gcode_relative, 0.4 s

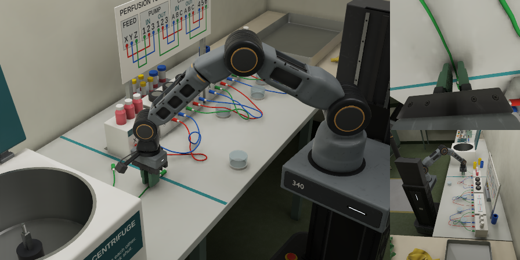R 381 -427 21, 0 0 -100, 9 -100 0, 15. Base. Camera 1169 426 903, -65 -55 -53, -64 77 -2

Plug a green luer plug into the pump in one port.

G91 G1 X-0.5 Y0.8 Z35.3 A0.0 B0.0 C0.0 S25.9
